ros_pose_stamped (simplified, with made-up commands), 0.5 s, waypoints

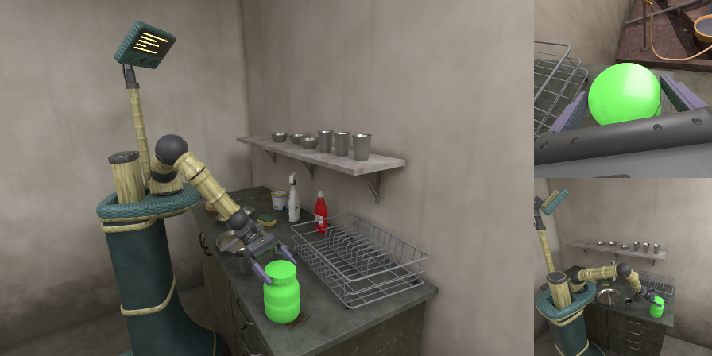R 495 -499 154, 55 -62 -56, -75 -66 -1, 110. Camera 394 -1236 658, 10 96 -26, 99 -12 -6
pose: {position: {x: 0.4946, y: -0.4986, z: 0.1542}, orientation: {x: 0.803, y: -0.368, z: 0.428, w: 0.190}}
gripper: {position: 0.1095}

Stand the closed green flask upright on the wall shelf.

pose: {position: {x: 0.4943, y: -0.4976, z: 0.1591}, orientation: {x: 0.804, y: -0.368, z: 0.427, w: 0.190}}
gripper: {position: 0.0852}
